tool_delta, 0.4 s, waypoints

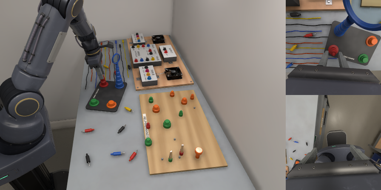R -435 347 240, 0 100 0, -90 0 -44, 110. L -225 596 874, 15 99 1, 3 0 -100, 32. Base. Camera 671, -2 64 76, 100 3 0

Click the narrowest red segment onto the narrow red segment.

R500500500 L503520475499499500500 B500500500
